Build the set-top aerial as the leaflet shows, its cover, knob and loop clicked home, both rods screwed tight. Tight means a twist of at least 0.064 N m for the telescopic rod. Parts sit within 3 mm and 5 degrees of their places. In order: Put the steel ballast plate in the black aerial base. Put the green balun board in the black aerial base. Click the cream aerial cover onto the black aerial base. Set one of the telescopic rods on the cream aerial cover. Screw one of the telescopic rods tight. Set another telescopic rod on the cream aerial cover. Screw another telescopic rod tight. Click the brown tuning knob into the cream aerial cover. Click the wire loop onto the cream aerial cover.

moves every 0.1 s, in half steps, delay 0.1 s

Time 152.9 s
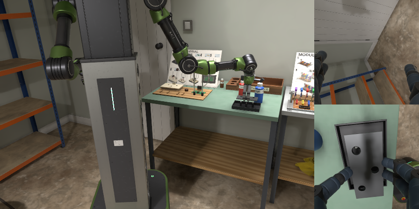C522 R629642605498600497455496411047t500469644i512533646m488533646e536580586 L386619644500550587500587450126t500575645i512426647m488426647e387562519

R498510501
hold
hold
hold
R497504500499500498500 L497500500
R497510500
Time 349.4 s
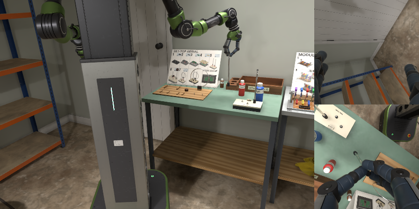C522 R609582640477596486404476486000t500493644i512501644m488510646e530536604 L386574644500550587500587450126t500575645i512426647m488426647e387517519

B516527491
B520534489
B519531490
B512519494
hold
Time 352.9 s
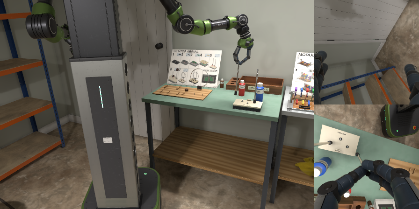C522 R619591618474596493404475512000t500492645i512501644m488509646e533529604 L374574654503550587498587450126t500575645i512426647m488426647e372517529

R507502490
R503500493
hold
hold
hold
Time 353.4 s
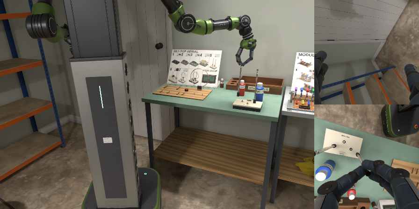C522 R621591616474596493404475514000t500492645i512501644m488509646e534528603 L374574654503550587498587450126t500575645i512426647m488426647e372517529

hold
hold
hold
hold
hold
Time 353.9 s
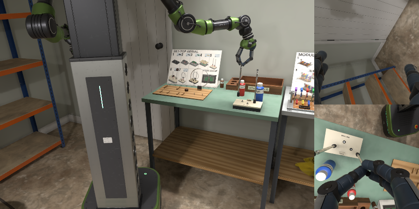C522 R621592616474596493404475514000t500492645i512501644m488509646e534528603 L374574654503550587498587450126t500575645i512426647m488426647e372517529

R499498498
R502500496
R506502491
R510504486
R513508481
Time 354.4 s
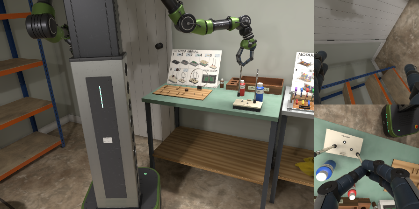C522 R622592615474596493404475514000t500492645i512501644m488509646e535528603 L374574654503550587498587450126t500575645i512426647m488426647e372517529

R515508480
R515510480
R515508482
R511508485
R507506490
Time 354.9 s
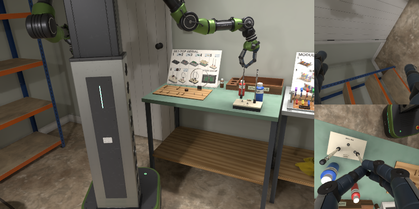C522 R625594611474596493404475514000t500492645i512501644m488509646e538525602 L374574654503550587498587450126t500575645i512426647m488426647e372517529

hold
R500500497
hold
hold
hold
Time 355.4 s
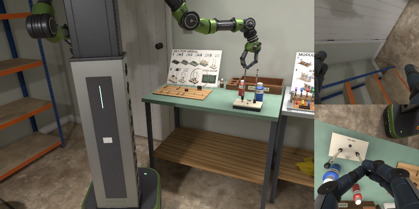C522 R626595610474596493404475514000t500492645i512501644m488509646e539525601 L374574654503550587498587450126t500575645i512426647m488426647e372517529

hold
hold
hold
hold
hold
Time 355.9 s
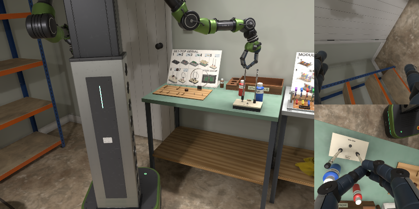C522 R626595610474596493404475514000t500492645i512501644m488509646e539525601 L374574654503550587498587450126t500575645i512426647m488426647e372517529

R499500498
hold
hold
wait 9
R497500500
hold
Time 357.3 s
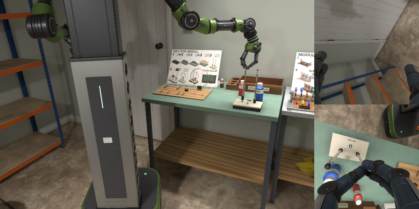C522 R626595610474596493404475514000t500492645i512501644m488509646e539524601 L374574654503550587498587450126t500575645i512426647m488426647e372517529

R497502500
hold
R498502501
hold
hold
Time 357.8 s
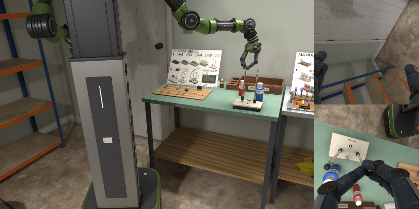C522 R626596610474596493404475514000t500492645i512501644m488509646e540524601 L374574654503550587498587450126t500575645i512426647m488426647e372517529

R497500500
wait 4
R499500498
hold
R499502498
hold
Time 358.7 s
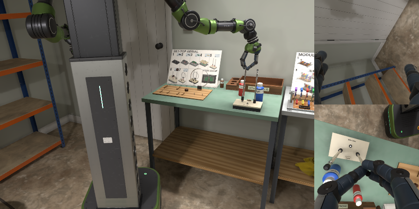C522 R626597610474596493404475514000t500492645i512501644m488509646e540524601 L374574654503550587498587450126t500575645i512426647m488426647e372517529

hold
hold
R496498501500502500500
R494498502
R492500506
R490500507
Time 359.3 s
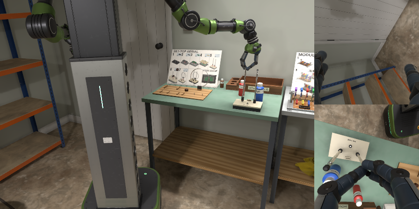C522 R626597610474596494404475515000t500492645i512501644m488509646e540524601 L374574654503550587498587450126t500575645i512426647m488426647e372517529

hold
R492500503
R494500502
R496502501
R498502501
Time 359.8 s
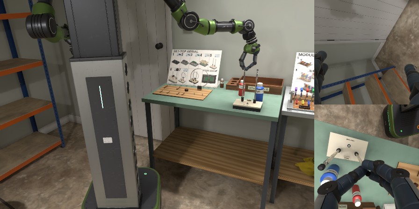C522 R625598611474596493404475515000t500492645i512501644m488509646e539525602 L374574654503550587498587450126t500575645i512426647m488426647e372517529

R498504501
R497502500
hold
hold
R496502498501514502500
R496502498501532502500
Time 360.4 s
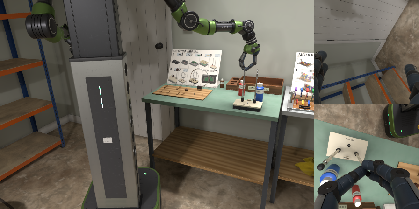C522 R625598611474596494404475515000t500492645i512501644m488509646e539525602 L374574654503550587498587450126t500575645i512426647m488426647e372517529

R493502497500558500500
R492500496500582500500
R489502495500608500500
R488502496500628500500
R487502499498642501500
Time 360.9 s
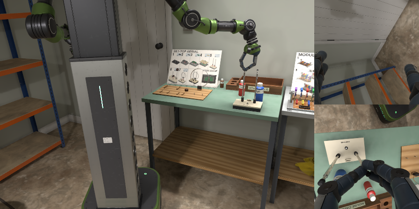C522 R624598611474596506419475553000t500492645i512501644m488509646e541523602 L374574654503550587498587450126t500575645i512426647m488426647e372517529

R488502501498646501500
R488502501498648501500
R490500503498648501500
R489502505498648501500
R492502506500648503500
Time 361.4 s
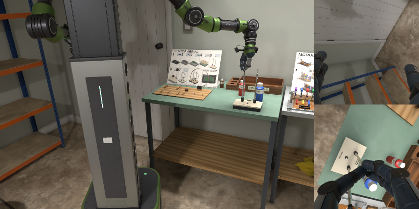C522 R623598612492596526504474597000t500492645i512501644m488509646e545520601 L374574654503550587498587450126t500575645i512426647m488426647e372517529

R493502507500648503500
R495502506500646503500
R496502508501646502500
R497502507501646502500
R499502506501648502500
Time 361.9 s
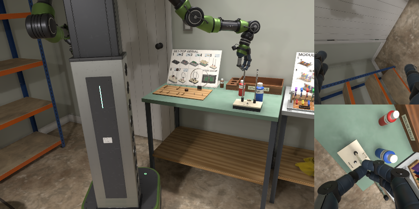C522 R623598613519596520586474545000t500492645i512501644m488509646e545521599 L374574654503550587498587450126t500575645i512426647m488426647e372517529

R501500504502648503500
R502502503503648500500
R505502504503648500500
R504502502503648500500
R504502499503648500500
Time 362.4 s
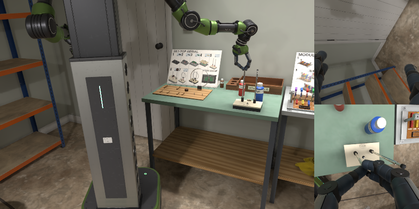C522 R625598614527596494581474448000t500492644i512501644m488509646e539525598 L374574654503550587498587450126t500575645i512426647m488426647e372517529

R503502498503648500500
R503502498502646499500
R502502496502634499500
R502502496502618499500
R499502496502590499500
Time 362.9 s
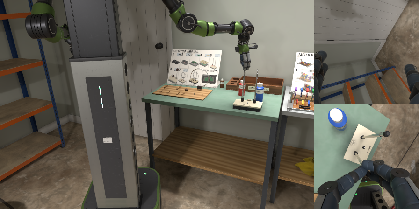C522 R626598613508596474496474403000t500492644i512501644m488509646e536527599 L374574654503550587498587450126t500575645i512426647m488426647e372517529

R498502497500566497500
R496502498500538497500
R497502500
hold
R497502500500502500500t500507497m500486493
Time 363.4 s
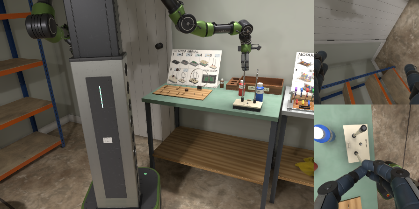C522 R626598612497596474454475415000t500492644i512501644m488509646e535528599 L374574654503550587498587450126t500575645i512426647m488426647e372517529

hold
hold
Rt500504498i500498499m500493497
R497502500500498500500t500501500i500501500m500500501
R496502501500486500500t500499500i500502500m500501500
R496500501500468500500t500497500i500503500m500502500
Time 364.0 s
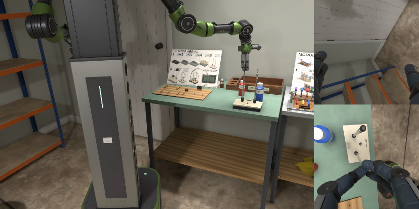C522 R626598613497596474453475415000t500492644i512501644m488510646e535528599 L374574654503550587498587450126t500575645i512426647m488426647e372517529

R494500502500440500500t500496500i500504500m500503499
R494498502500414500500t500494500i500509501m500506500
R492496503500390500500t500494501i500510502
R491496504500372500500i500509502m500502501
R491496504500360500500
